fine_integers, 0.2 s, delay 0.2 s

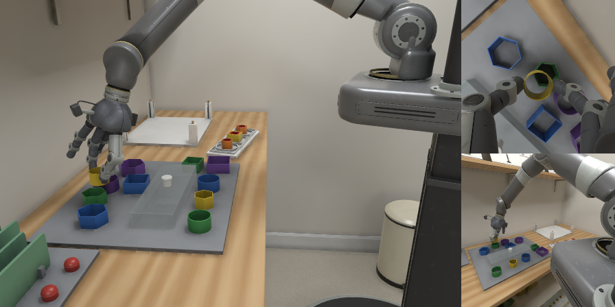R 680 374 110, 18 28 -94, 92 -38 7, 42, tips 0 -34 176, 30 108 169, 0 31 178, -30 109 169. Camera -11 1010 472, 43 -83 -35, -89 -46 -1
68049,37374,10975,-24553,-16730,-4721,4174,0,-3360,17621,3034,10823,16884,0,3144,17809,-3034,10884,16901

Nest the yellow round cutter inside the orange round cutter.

66436,27512,10883,-22576,-18875,-4282,2686,0,-2957,17533,3034,10833,16875,0,2556,17674,-3034,10846,16925
